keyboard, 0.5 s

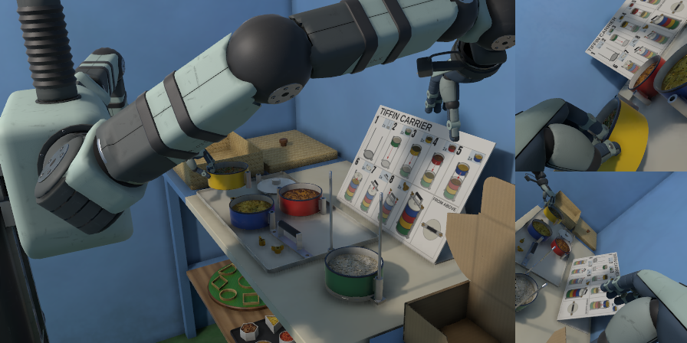R 268 233 768, 0 99 16, -3 -16 99, 81, tips 13 -10 103, 18 89 104, 3 90 105, -11 90 102. L -176 553 1422, 47 88 11, -86 48 -19, 0, tips 16 -35 103, 17 -46 105, 1 -42 104, -10 -42 102. Base. Camera 654, -2 36 93, 100 6 0

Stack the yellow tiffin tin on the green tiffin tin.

L> d62 r64 s72 e3 thumb -2 0 0 index 0 1 -2
